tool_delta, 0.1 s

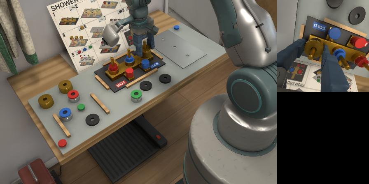R -19 694 879, 0 100 -1, -76 -1 -65, 50. Camera 773, -3 73 68, 100 4 0

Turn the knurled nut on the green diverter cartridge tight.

R487496500500499563489
